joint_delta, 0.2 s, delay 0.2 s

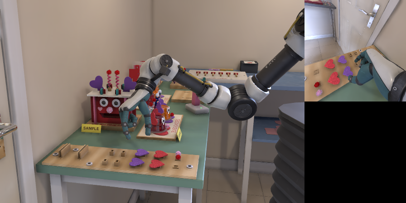R joints 27 24 97 56 -88 -3, 530 -245 75, -14 37 -92, 92 38 2, 33, tips 15 14 124, 15 80 125, 7 44 74, -10 41 66, -21 39 59. Torso joints 360. Base. Camera 625 689 434, -14 -95 -27, -99 15 0

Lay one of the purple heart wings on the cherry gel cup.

R508493481497496499499i500500500m500500500r500500499l500500500 B500500500
